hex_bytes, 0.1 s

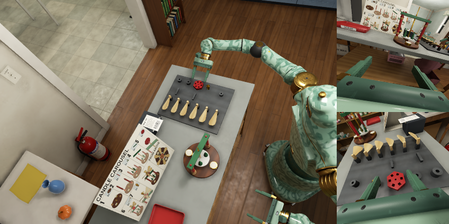R -50 1187 842, -36 56 -75, -90 -1 43, 72. L 165 1246 111, -87 17 46, 46 -3 89, 110. Base. Camera 1263, -18 87 46, 98 20 0

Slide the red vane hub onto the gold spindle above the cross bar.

7EF8077F2800800800589800800800800800800000800800800
